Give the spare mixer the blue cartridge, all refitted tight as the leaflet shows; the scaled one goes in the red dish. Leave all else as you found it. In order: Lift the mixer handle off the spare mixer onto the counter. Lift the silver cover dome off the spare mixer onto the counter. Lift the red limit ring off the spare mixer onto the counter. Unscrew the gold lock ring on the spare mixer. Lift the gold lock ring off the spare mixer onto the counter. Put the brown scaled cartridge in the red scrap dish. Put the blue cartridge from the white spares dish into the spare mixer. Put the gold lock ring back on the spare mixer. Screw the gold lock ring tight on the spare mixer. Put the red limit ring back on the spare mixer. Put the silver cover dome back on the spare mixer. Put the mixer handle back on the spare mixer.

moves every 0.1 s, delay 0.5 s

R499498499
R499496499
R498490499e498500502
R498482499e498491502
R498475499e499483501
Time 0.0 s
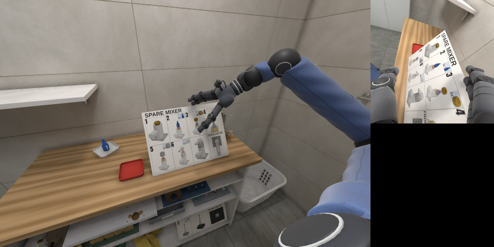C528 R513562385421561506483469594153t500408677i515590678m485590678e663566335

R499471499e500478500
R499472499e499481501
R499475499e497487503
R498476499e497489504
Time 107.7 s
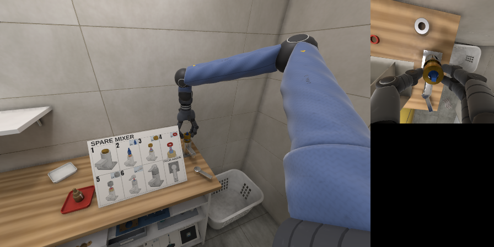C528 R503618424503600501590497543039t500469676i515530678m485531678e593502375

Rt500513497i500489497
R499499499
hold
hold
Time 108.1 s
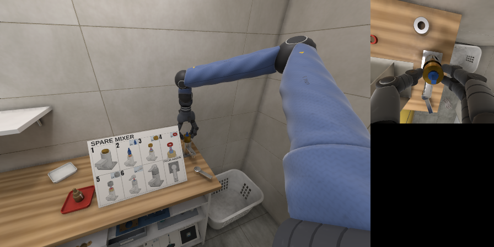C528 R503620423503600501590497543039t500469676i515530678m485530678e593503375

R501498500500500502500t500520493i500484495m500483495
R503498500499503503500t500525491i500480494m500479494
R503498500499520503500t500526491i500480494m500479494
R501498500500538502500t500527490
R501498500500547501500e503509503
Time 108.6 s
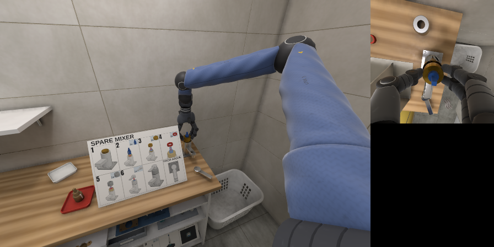C528 R503621424503600501590497543039t500469676i515530678m485531678e593502375

R500498500500549501500
R500498499500549501500
R501498499500549501500e503511503
R500498499500549501500
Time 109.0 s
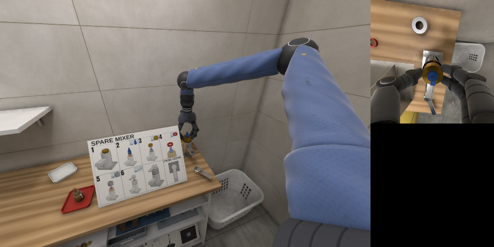C528 R503621424500600500597500524038t500469676i515528677m485529677e597506375

R500498499500549501500
R500498499500549501500e502509503
R500498499500548501500
R500498499501548500500
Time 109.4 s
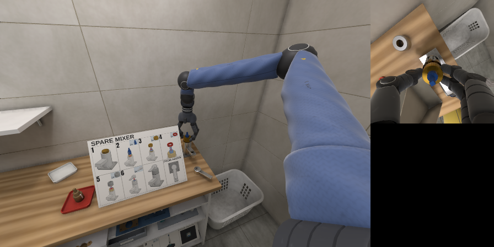C528 R503621424500600500589500454038t500469676i515528677m485529677e598509376

R500498499501548500500e501508502
R499498499501548501500
R499498499500548501500e502508502
R499498499500548501500
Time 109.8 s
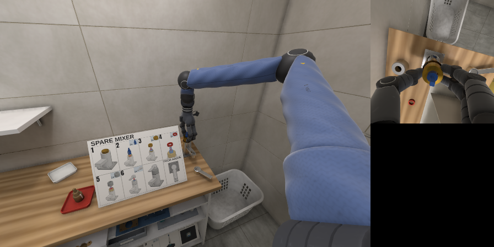C528 R503621424500600500534500406038t500469676i515528677m485529677e599513377

R499498499501549500500e501507502
R499498499501549500500
R499498499500548500500e501507502
R499498500500548501500
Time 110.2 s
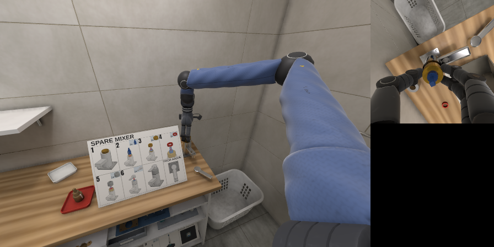C528 R504621424500600500472500404038t500469676i515529677m485529677e599515378

R499498500501543500500t500518494i500488496m500487496e499505502
R499498500501526500500t500504499i500497499m500497499e498498500
R498498500500510500500t500499500i500501500m500501500e497493499
R499498500500504500500t500498500i500502500m500502500
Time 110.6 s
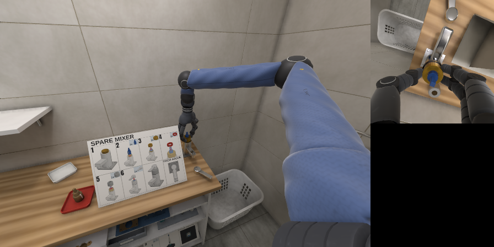C528 R504621424500600500410500455038t500469676i515529677m485529678e600518379

R499498500501496500500t500497500i500503500m500503500e497493499
R499499499501477500500t500496500i500505500m500506500e497492498
R499498498500460499500t500494499i500508500m500507500
R500498498500454499500t500494500i500506501
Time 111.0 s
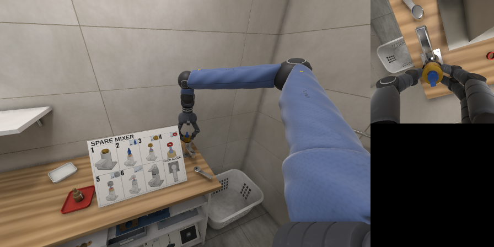C528 R504621424500600500400500505040t500468677i515529677m485530678e600518379

R500497499501453500500t500497500e499495499
R500498499501453500500
R500498498500453499500t500501500e497494499
R500499498500453499500
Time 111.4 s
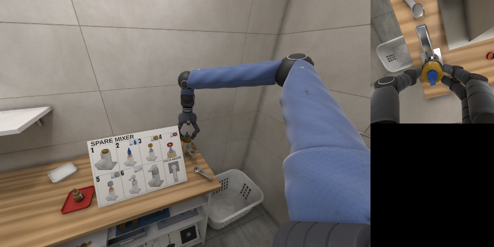C528 R503621424500600500401500484048t500463677i515533677m485534678e599514378

R499498499501453500500e497495499
R499498499501453500500
R500498499500453499500e496493499
R500499498500453499500
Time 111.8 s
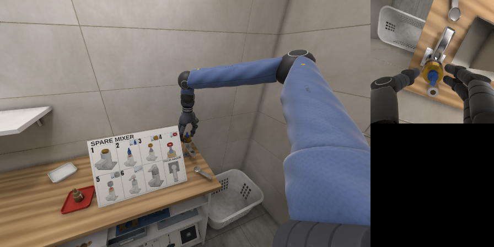C528 R503621424500600500436500423057t500459677i515539678m485538678e598512377

R499498499501455500500e497493498
R500498499501457500500e499498499
R500498499500456499500
R500499498500454499500
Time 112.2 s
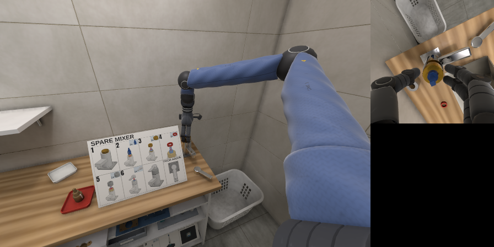C528 R504621424500600500502500400056t500460677i515539678m485538678e597508376

R499498499500453500500
R499498498501453500500
R500498498501453500500e497494499
R500498498500452499500
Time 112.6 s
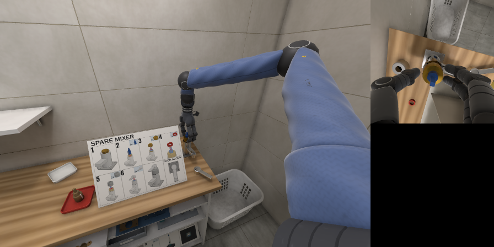C528 R503621424500600500557500418056t500460677i515539678m485538678e597506375

R499498499500451499500
R500499499500451499500e496493498
R500498499500451500500
R500498498500451500500e496491497
